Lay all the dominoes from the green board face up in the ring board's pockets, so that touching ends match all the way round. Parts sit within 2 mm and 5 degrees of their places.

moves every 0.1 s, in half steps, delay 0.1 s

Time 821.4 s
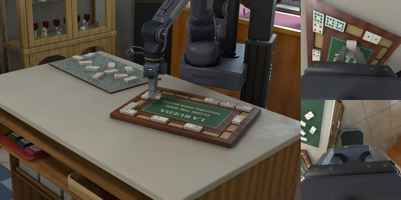C522 R514596828500600500534500594110e580536869 L509659659500600501526499597027e548553707

L557498383498522501500
L551502390498520501500
L548502401497518499500
L539504419499514498500
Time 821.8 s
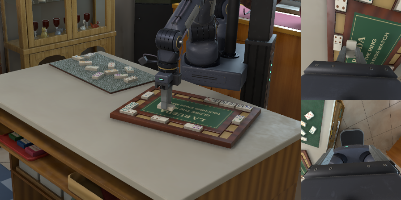C522 R514596828500600500534500594110e580536869 L519659637500600500538500592027e550560699

L531508434500512500500
L523510452498510501500
L518510468498506501500
L510506484
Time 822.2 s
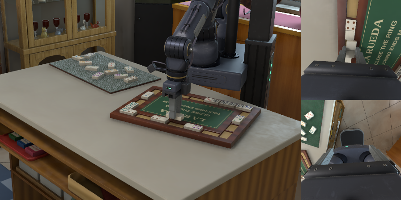C522 R514596828500600500534500594110e580536869 L525661624500600500546500589027e553571690

L505504493500502500500
hold
hold
hold
hold
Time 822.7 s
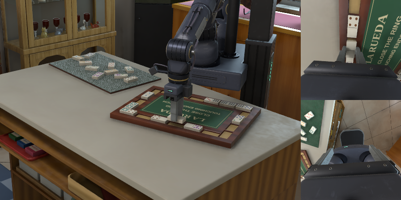C522 R514596828500600500534500594110e580536869 L526662623500600500547500588027e553572689

L501510502
L501518502500498500500
L501518502
L501512502
L501510502
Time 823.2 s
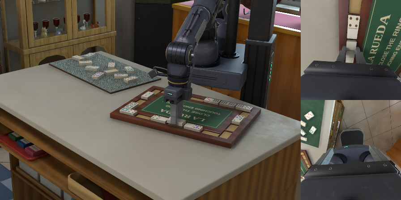C522 R514596828500600500534500594110e580536869 L525665623500600500546500589027e553574688

L501506502
hold
hold
L503500501500500500510
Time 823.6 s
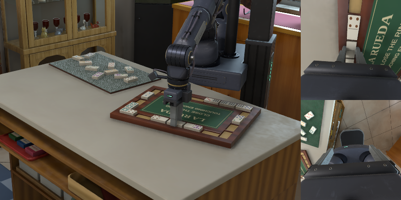C522 R514596828500600500534500594110e580536869 L525666623500600500546500589027e553574688

hold
L501498502
hold
hold
hold
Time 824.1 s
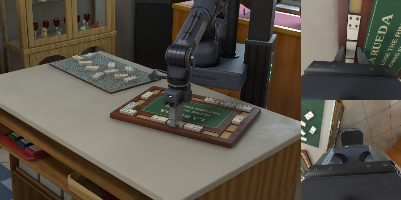C522 R514596828500600500534500594110e580536869 L525667623500600500546500589037e553574688

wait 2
L502484499
L501470502
L497466511
L490472523500498500500
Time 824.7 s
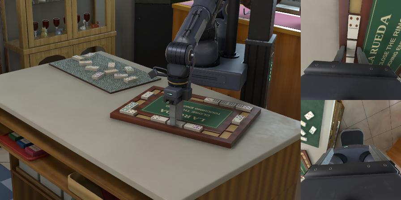C522 R514596828500600500534500594110e580536869 L525664623500600500546500589037e553573689

L477478539500494500500
L467486558500492500500
L456490577500490500500
L447492595500488500500e485452541
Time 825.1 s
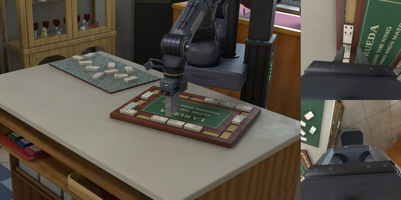C522 R514596828500600500534500594110e580536869 L521659630500600500543500590037e551566694

L440496605500488500500
L435498610500486500500
L432498614501486502500
L434498617501486502500
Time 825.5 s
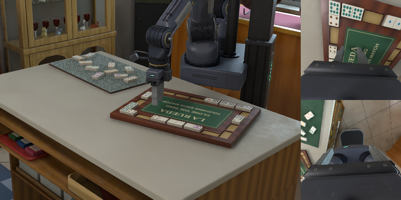C522 R514596828500600500534500594110e580536869 L508659651501600499534500594037e547556704

L434498617502484499500
L434498613502484499500
L434498613501486502500
L434498617501486502500
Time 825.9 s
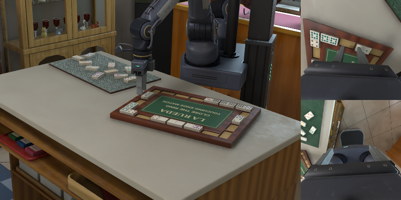C522 R514596828500600500534500594110e580536869 L494659675501600500524500597037e541550712

L435498614500486500500
L434498613500484500500e476506501
L432498616500484500500
L435498614503484501500
